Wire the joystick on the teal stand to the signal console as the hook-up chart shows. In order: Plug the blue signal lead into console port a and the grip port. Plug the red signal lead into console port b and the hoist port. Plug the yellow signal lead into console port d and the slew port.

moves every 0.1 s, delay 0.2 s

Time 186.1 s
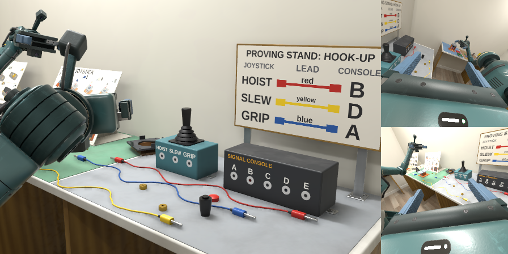C513 R459535396494511599600494507110e409577324 L404515532566507425428479434110e323560539

hold
R500497500 L500497500
R500490500e501491500 L500490500e500490500
R500482500e500482500 L500482500e500482500
R500478500e500478500 L500478500e500478500
R500480500e500479500 L500480500e500480500
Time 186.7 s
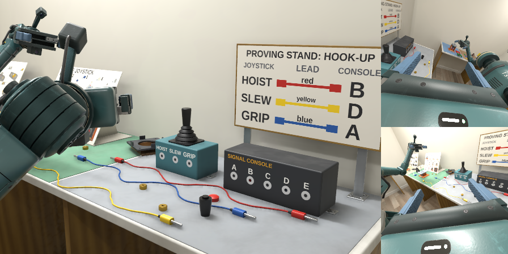C513 R460530396494511599600494507110e410573324 L404510532566507425428479434110e323556539

R500485500e498483501 L500485500e499483499
R500493500e498491501 L500493500
hold
hold
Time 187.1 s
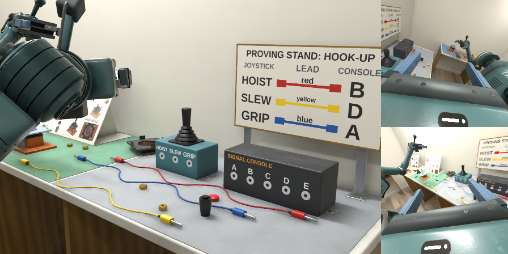C513 R459524396494511599600494507110e409566324 L404504532566507426428479434110e323549539

hold
hold
hold
B502497502
B505492505
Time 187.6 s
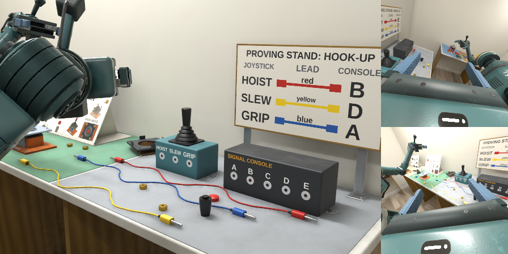C513 R460524396494511599600494507110e409566324 L404504532566507425428479434110e323550539

B508486508
B511481511
B514476513
B517472516
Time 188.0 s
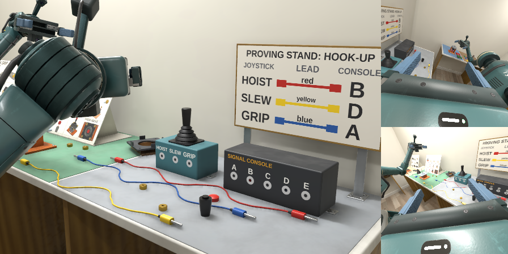C513 R465524396491511599599494509110e417566323 L407504531568507427429479432110e326550536

B519468518
B520466520
B521465520
B521464521
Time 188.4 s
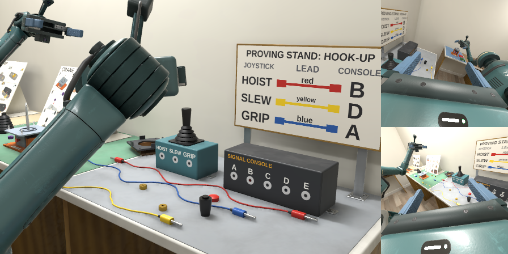C513 R481524397486511598599494514110e436566322 L415504529572507431433479429110e334550530

B521464521
B520466520
B520468518
B518470517
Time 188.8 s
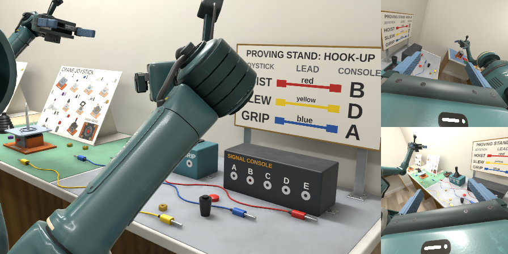C513 R498524400480511597598494521110e458566322 L425504527576507435438479425110e343550523

B515474515
B512479512
B509485509
B506490506
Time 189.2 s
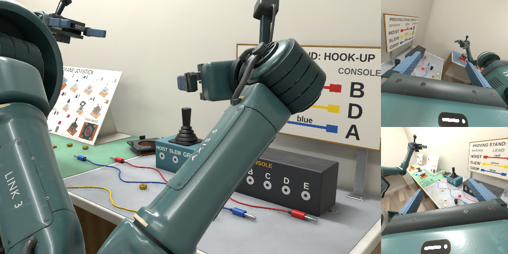C513 R512524402476511596597494525110e475566322 L432504526579507439441479422110e351550519

hold
hold
hold
hold
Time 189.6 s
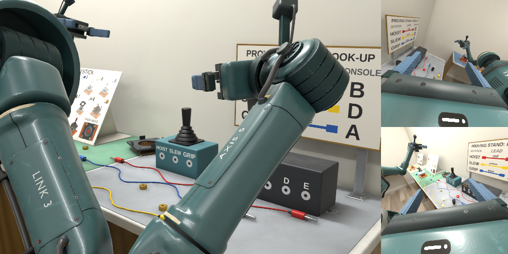C513 R514524403475511596596494526110e479566323 L434504526579507439442479421110e353550518

hold
hold
hold
R505503505499503500460 L504504506501496501460
R511508511497507500460 L509510512502492502460
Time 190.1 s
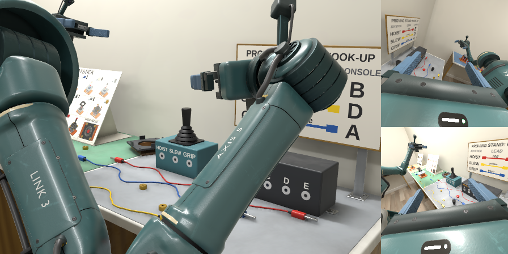C513 R514524403475511596596494526110e479566323 L433504526579507439442479421110e352550518

R516512519495511500460 L514516520502488504460
R521516524494514500460 L519520526503484505460
R525518526494516500460 L521522531504481506460
R526519526493517500460 L520524532504480507460
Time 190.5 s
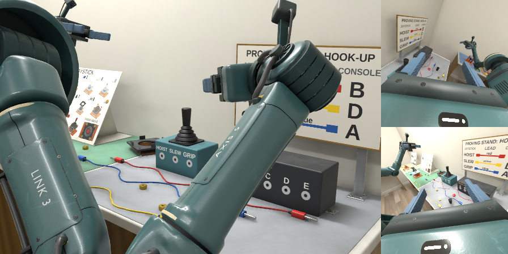C513 R519528409486517598599495515085e479565322 L438509533586512451454479414081e351550517

R526519526493517500465 L517524532503480507468
R526520524493518501500 L514525533503480507500
R525520521493518502500 L512525533502479507500
R523519519493517502500 L509524532501479507500
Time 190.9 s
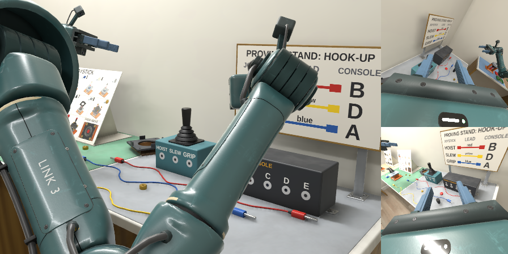C513 R531536420510527596600496491049e483560320 L446519546595524478483481403045e348550517

R522519517493517502500 L505523532501480507500
R521518515493517503500 L502523532501480508500
R519518513493517503500 L499523531500480508500
R518518512494517503500 L496523529499480507500e500501500
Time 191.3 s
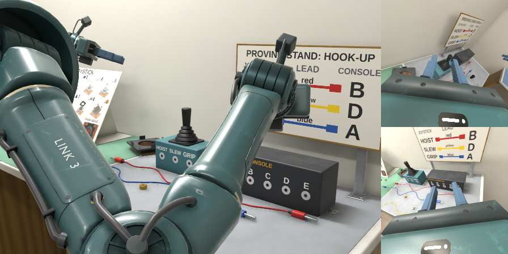C513 R540545428532538587594497467036e490551319 L449530560594534508514483402036e346549517

R516518510494517504500 L494523528499480507500
R515517508495518504500 L492524526498480508500
R513517506495518505500 L489522524497480507500
R512518505495517505500 L486523522497479507500
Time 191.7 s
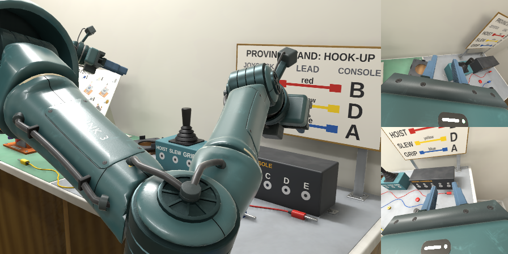C513 R548553433550548573583497445036e499545324 L448540573583544534544485411036e346549517

R510518504495517505500 L485523520496479507500
R507518504496517506500 L484522518496480507500
R505517505496517506500 L482522515496480506500
R503517505496516506500 L481522512495480505500
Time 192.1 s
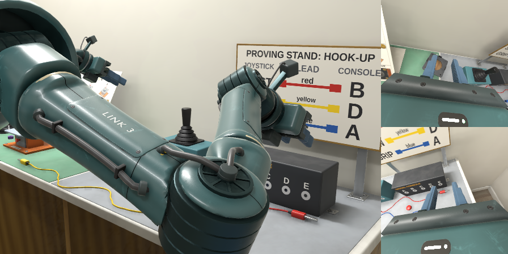C513 R552560435562556554567498426036e504550336 L442549582565554554570487429036e348550517

R500517504496516507500 L480522509494480505500
R499517504497516507500 L479522506494480505500
R497517504498517507500e502513531 L479522503494480505500
R495516504498516507500e503506528 L480521501493480504500
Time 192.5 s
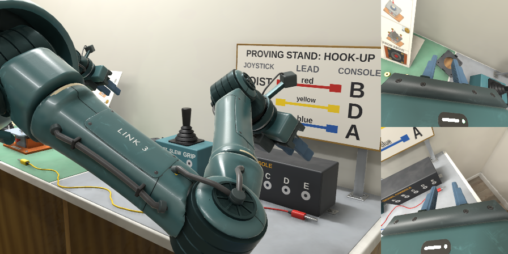C513 R553567437567565535547499412036e506559350 L433558587542563565588489454036e350552516

R493515505498516507500e505502527 L481520498493480503500e505498501
R491515507498516507500e505500526 L481520495493480503500e501492504
R490515507499516507500e504500526 L481520493493480503500e500489505
R489515507500516507500e503499525 L482519491492480502500e500489505
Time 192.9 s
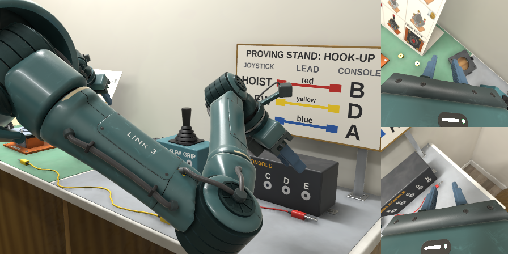C513 R551574439567573516525499403036e507560362 L425568586518571568598491483036e351552517

R487515509500516507500e502499525 L484519488492480501500e501490505
R485515510500516508500e502499526 L485519485492480501500e502490505
R484514512501516508500e500499526 L487519483492480500500e503491504
R484513512501515507500e499499525 L489518483492480499500e504492504
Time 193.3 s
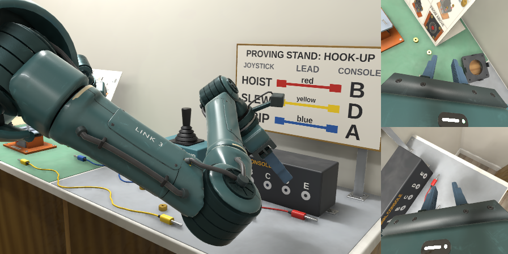C513 R545580443561579500501500400036e509560373 L417576582497578562599494514036e352547519

R482513514502515507500e498498525 L491518481492480499500e505492503
R481513516502516507500e497498526 L493518479492480499500e506492503
R481512517502516507500e496497526 L495516478493481498500e506495502
R481512517502515507500e497496524 L497516477493480497500e506498501
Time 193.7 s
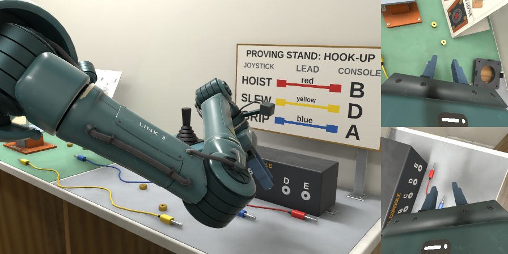C513 R538586448551585489477500403036e508559384 L412584574481585549590496543036e354544520

R481511518503515506500e498494522 L498516477493481497500e507500501
R483510517503514505500e498494520 L499515479493483498500e506503499
R486508513502510505500e497497515 L499511484495486498500
R490506509502507504500e497499510 L499508489497490499500
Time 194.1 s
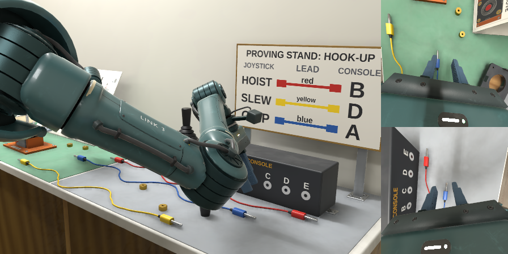C513 R530591456539590481456500410036e507557394 L411590565472590534574498567036e356544520

R495503504 L500504494
L501501498499499500500
hold
R501500500
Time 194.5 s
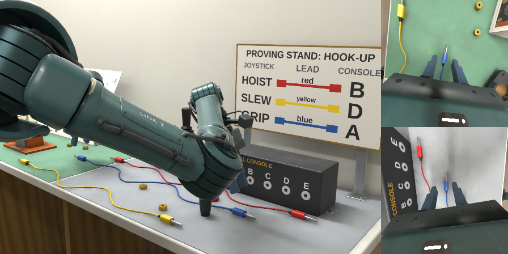C513 R526593459534592479448500415036e506557396 L411593561469591527566500575036e357545520

hold
hold
hold
R500508500e501498499 L500506501
R499516501e503497497 L500512502500500499500
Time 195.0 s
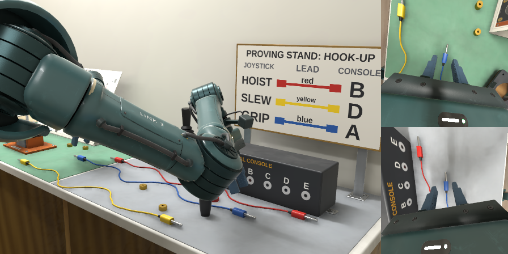C513 R526593459534592480448500415036e506557396 L411593561469591527566500575036e357545520

R499521501e503497497 L501517502
R499522501500499500500e503497498 L501518502
R500520501e503496498 L501517501
R500518500e503496499 L500517501
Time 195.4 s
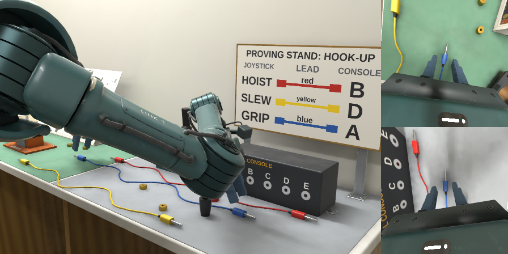C513 R526601459534592479449500414036e507556395 L411599562470592526566500575036e358547519

R500516500e503495500 L500516500
R500514500e503495500 L500515500
R500509500e502497500 L500509500
hold
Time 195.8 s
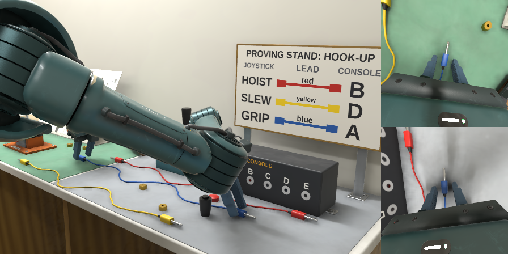C513 R526608459534592479449500414037e508554395 L411606562470592526566500575036e359550518

hold
R500505500500500500470 L501500500500500500471
hold
hold
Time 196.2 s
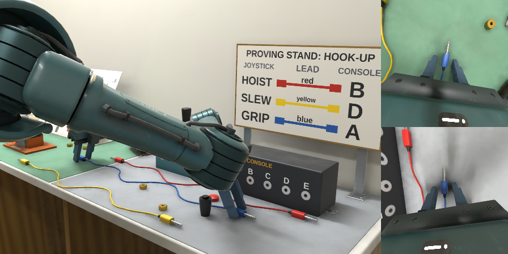C513 R526608459534592479449499414032e509553395 L411607562470592527566500575034e359550518

hold
hold
hold
hold
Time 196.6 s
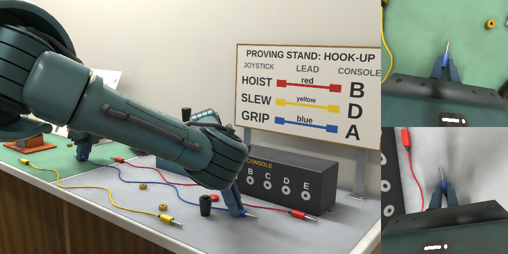C513 R526608459534592479449499414014e509553396 L411607562470592527566500575014e359550518

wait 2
R500495502e503493499 L501490500
R499483502e507485500 L502479499
R499467501501499500500e511477499 L503466497500501500500
R498458499e513472498 L505459493500502500500
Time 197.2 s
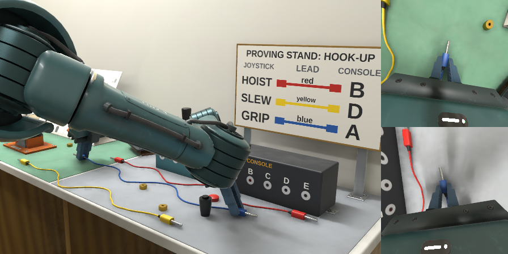C513 R526605460534592480449500414014e510550396 L412603562470592527566499575014e358548518

R500454495501496500500e515466492 L510455487500505500500e499477509
R503454489501492500500e516464484 L513455481500509501500e500468511
R507458482501489501500e515467474 L516458473500513501500e502465510
R509462478501487501500e512474468 L520463468499515501500e505466508
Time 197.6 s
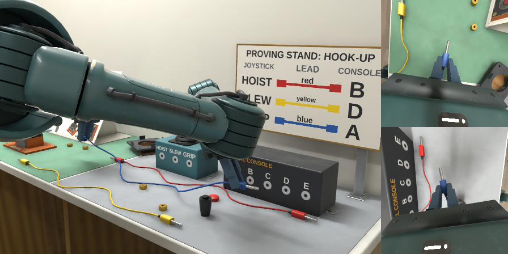C513 R526586457536592483455502411014e516536392 L415584556472591529572499570014e358539522

R510464476502485500500 L521465466499517501500e508464506
R510465476502485500500 L522466465499517501500e512464504
R510464476502484500500e502491479 L523466464500518501500e514461502
R509467479502484500500e502486467 L524468465500518501500e516460500
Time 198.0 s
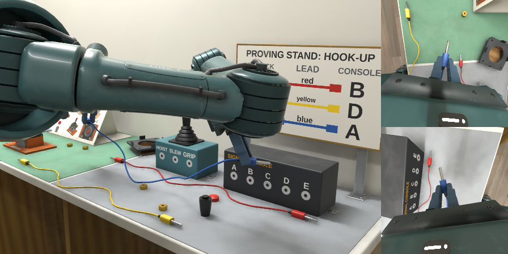C513 R530570448538592494474504403014e521527377 L424568542479591535586501551014e361523524

R504475486502484500500 L525475468499519501500e518464497
R499482495502484500500 L526484471499519501500e520469495
R493494507502483500500 L528495475499519501500e522478494
R490501515502483499500 L530502478499518501500e522490495
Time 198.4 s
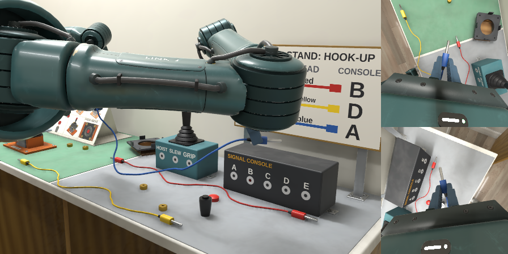C513 R532559442538592505498507400014e521522365 L435558528488591539597502525014e368508523

R487508520502484499500 L530509480499518501500e523499495
R485512523502484500500 L531513482500519500500e523505495
R485516524502483500500 L532517483500519500500
R486518524503483500500 L532519483500519500500
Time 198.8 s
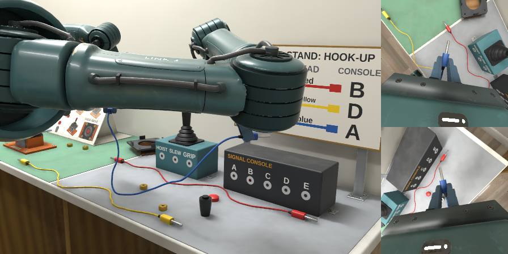C513 R527561449535592518523510403014e521523367 L448561519497591541600504497014e378506521

R486521525503484500500e499514509 L532522483500519501500
R487525526502484500500e498516512 L534525483500519501500
R487528526502483500500 L534529485500518500500e524519491
R488530527502483500500 L534531485499519500500e522523491
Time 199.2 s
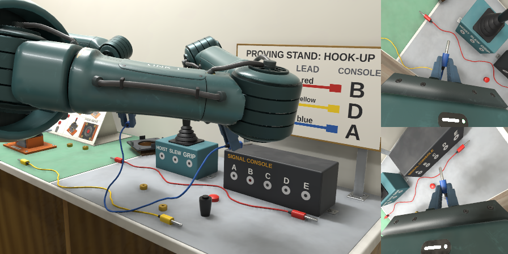C513 R520571460529591529546513412014e520529371 L462570512507591540595506470014e389511518

R488533528502483501500e499507508 L535535485499519500500e522522489
R489534527503484501500e496516514 L534535486500518500500
R491533524502486501500 L531534489500516500500
R494529520502489500500 L526529493500513500500
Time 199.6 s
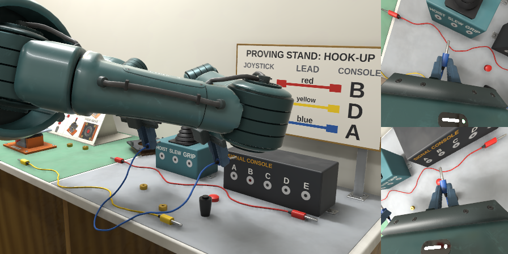C513 R515584472520590538566516427014e519534377 L477585506517592536583507445014e399520513

R500522517501493500500 L519524499500508500500
R504519513500497500500 L513520504500504500500
R506516511 L510516507
R506514509 L508514508
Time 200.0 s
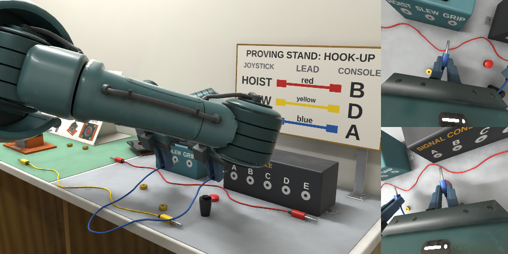C513 R515595479515590541574518435014e517540382 L485595505521592533575507434014e405527508

R505508504 L504508505
hold
R500499500 L500499500
hold
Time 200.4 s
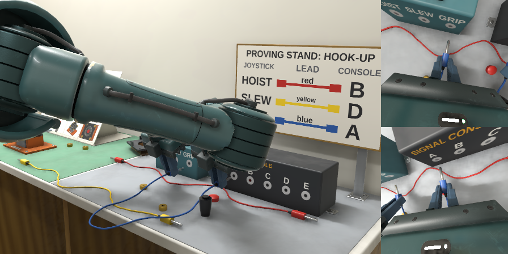C513 R517599482515590541574518435014e516542384 L487599507521592533575507434014e406529507

hold
hold
R500500501500499500500 L502498504
R501500503 L504497508501500499500
R502500505500499500500 L506496509
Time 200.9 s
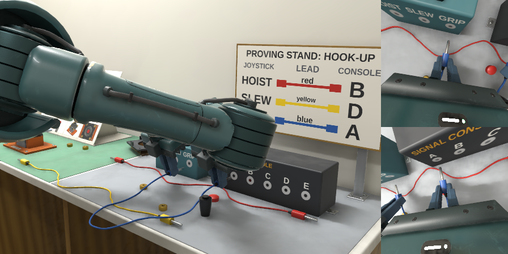C513 R516599482515590541574518435014e516542384 L488599507521592533575507434014e406529507

R503499505 L506496508
R504499505 L506497508
R505500507 L505499508
R506500507 L505501507
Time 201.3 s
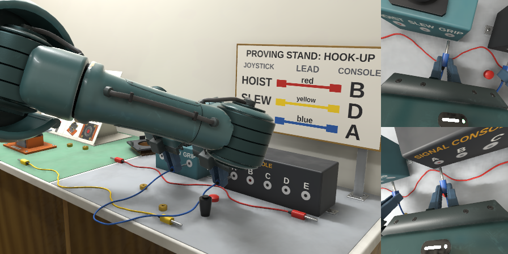C513 R518599484514590541575518436014e516542386 L490597511522591534575507434014e407528506

R506500507 L506501507
R508500508 L508500508
R509499511 L509499511
R510500512 L510500512
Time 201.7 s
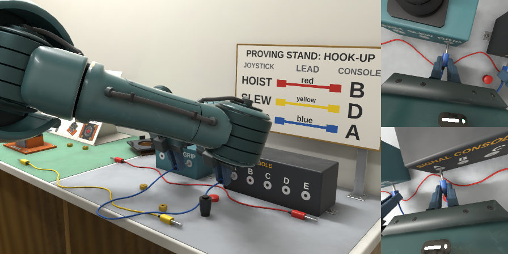C513 R521599487514590541575518436014e515542389 L493597514521592534575507434014e409529504

R511500514 L512500514
R511500514 L513500515
R513500516 L515500518
R511500513 L513500516
